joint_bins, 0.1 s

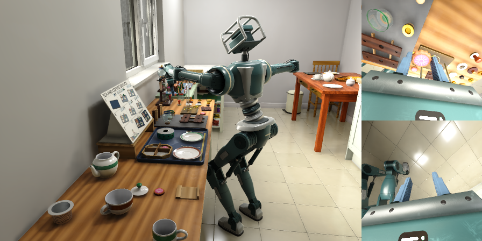R joints 78 110 -88 135 -93 81 -161, 239 -421 872, -1 0 -100, 9 -100 0, 49. L joints 93 10 -93 38 -76 92 -103, 611 111 920, -11 -14 -98, 76 -65 1, 45. Torso joints 333. Base. Camera -1002 1444 1411, 71 -62 -33, -66 -75 -2

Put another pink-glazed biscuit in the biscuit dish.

128 128 128 128 128 128 128 114 128 128 128 128 128 128 128 104 128 126 130 128
